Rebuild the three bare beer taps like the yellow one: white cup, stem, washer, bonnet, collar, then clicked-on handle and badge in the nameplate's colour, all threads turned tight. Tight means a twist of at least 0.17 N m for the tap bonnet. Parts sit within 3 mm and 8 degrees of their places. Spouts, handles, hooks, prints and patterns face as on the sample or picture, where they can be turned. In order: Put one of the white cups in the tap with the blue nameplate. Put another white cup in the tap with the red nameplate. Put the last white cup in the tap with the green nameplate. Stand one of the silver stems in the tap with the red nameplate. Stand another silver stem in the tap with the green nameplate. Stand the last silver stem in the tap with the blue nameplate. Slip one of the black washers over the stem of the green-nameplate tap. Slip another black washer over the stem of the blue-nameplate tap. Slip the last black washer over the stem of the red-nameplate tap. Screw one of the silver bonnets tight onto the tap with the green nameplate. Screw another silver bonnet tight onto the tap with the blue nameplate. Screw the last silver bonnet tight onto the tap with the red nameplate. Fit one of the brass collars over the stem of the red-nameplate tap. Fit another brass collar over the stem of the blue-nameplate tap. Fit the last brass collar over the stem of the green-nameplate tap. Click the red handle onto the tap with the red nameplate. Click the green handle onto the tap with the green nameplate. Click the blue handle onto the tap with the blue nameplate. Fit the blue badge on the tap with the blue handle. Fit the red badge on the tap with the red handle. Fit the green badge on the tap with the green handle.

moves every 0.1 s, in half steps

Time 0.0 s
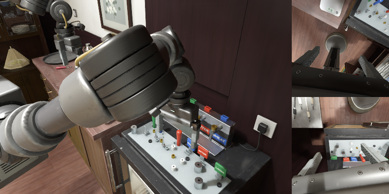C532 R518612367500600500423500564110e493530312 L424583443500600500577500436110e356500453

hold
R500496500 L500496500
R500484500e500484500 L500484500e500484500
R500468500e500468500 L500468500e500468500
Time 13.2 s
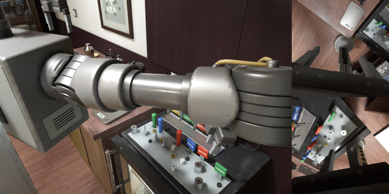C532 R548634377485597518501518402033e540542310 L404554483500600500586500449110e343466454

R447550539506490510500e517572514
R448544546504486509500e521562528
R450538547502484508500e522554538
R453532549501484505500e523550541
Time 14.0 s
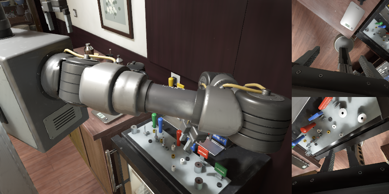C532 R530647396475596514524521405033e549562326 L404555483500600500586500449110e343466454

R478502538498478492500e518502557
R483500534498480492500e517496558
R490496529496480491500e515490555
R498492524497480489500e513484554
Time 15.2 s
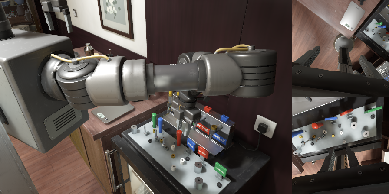C532 R531641408496600501557504418033e555551354 L404554483500600500586500449110e342466454

R511488504498494492500e500482516
R508494502499496495500e499486509
R507494500498498496500
R503496499499498497500
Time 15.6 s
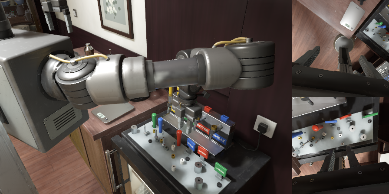C532 R533640408500600500560500420033e555548357 L404555483500600500586500449110e342466454

R500498500
hold
R500500500
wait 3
R499500502
R501502503
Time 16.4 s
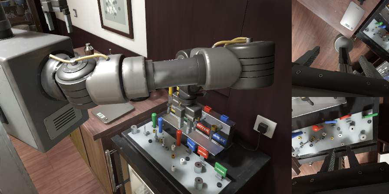C532 R533640408500600500560500420033e555548357 L404555483500600500586500449110e342466454

hold
R499500502
hold
hold
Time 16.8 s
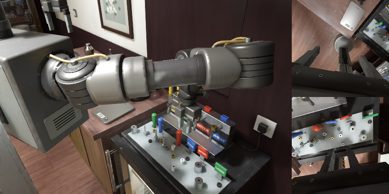C532 R533640409500600500560500420033e555548357 L404555483500600500586500449110e342466454

R494496494
R486496488
R472510477
R461530468
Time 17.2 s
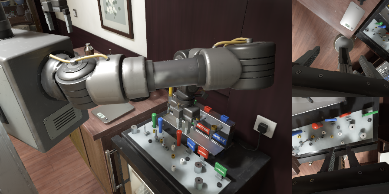C532 R530640406500600500560500420033e555549356 L404555483500600500586500449110e342466454

R459550467
R467566474
R476586482e501542519 Le500498500
R485600489
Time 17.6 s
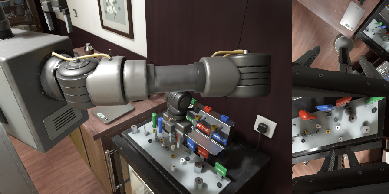C532 R523654401500600500560500420033e555556358 L404555483500600500586500449110e342466454

R494604494
R499598497500500500500
R500578500
R500556500
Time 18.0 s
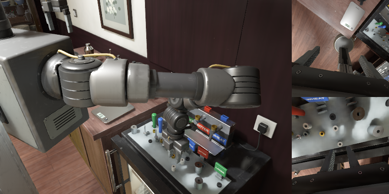C532 R522674400500600499560499420033e554567363 L404555483500600500586500449110e342466454

R500528500
hold
hold
hold
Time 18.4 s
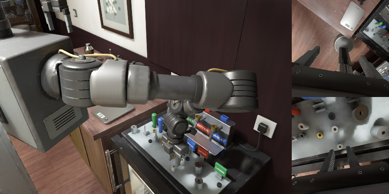C532 R522677400500600500560500420033e554570363 L404555483500600500586500449110e343466454

hold
R499516502
R499530502
R499534502
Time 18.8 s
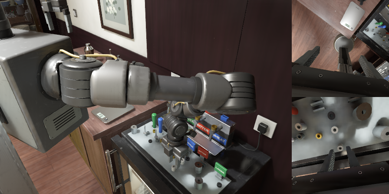C532 R522681400500600500560500420033e554572364 L404555483500600500586500449110e343466454

R500528500
R500522500
R500514500
hold
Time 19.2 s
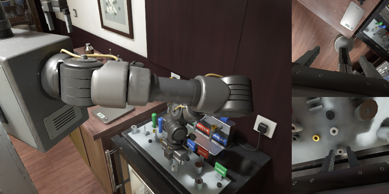C532 R522686400500600500560500420033e553575365 L404555483500600500586500449110e343466454

hold
R500500500
hold
R500500500500500500482
hold
R498500499
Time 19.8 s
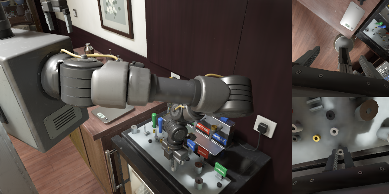C532 R522686400500600500560500420017e553575365 L404555483500600500586500449110e343466454

hold
R500496500
R502478501
R509454505
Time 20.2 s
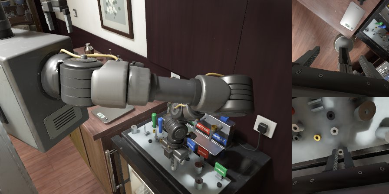C532 R523683400500600500560500420017e553574364 L404555483500600500586500449110e343466454

R528436519
R553428533
R576428548
R592432560
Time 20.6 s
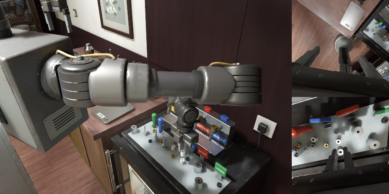C532 R535668408500600500560500420017e555565362 L404555483500600500586500449110e343466454

R597440563
R599440564e500458532
R599440564
R597440563
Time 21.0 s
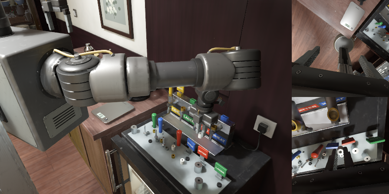C532 R556655421499600500560500420017e555556367 L404555483500600500586500449110e343465455

R592446560
R584454555
R560478537
R538496522
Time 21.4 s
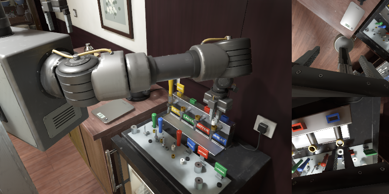C532 R571648431499600500560500420017e553553378 L404555483500600500586500449110e343465455

R518504508
hold
R498500499
hold
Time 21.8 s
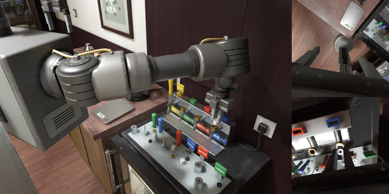C532 R572648432500600500560500420017e553553380 L404555483500600500586500449110e343465455

hold
hold
R500502500
R500506500
R498510499
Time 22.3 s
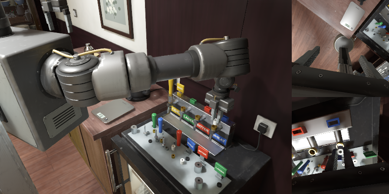C532 R572649432500600500560500420017e553554380 L404555483500600500586500449110e343465455

R497510501
R497510501
R499512502
R500512500
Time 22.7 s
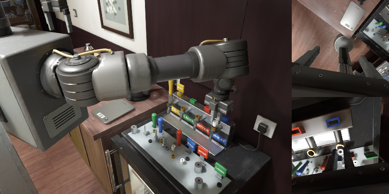C532 R572651432500600500560500420017e553555381 L404555483500600500586500449110e343465455

R500510500
R500510500
R498510499
R498510499
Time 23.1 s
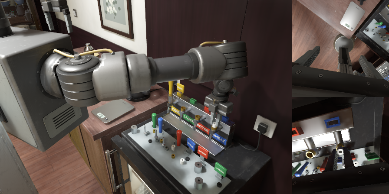C532 R572654432500600500560500420017e552556381 L404555483500600500586500449110e343465455

R500510500
R500512500
R500512500
R500508500
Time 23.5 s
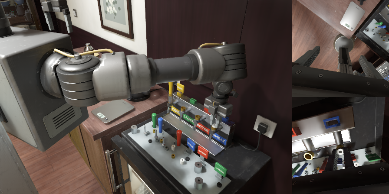C532 R572656432500600500560500420017e552557382 L404555483500600500586500449110e343465455

hold
hold
hold
R502502501
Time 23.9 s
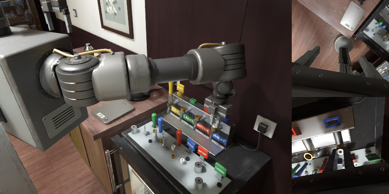C532 R572656432500600500560500420017e552558382 L404555483500600500586500449110e343465455

hold
hold
hold
R500500500
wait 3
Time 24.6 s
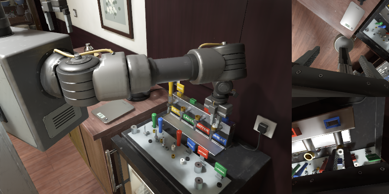C532 R572656432500600500560500420017e552558382 L404555483500600500586500449110e343465455

hold
R500500500500500500515
hold
hold
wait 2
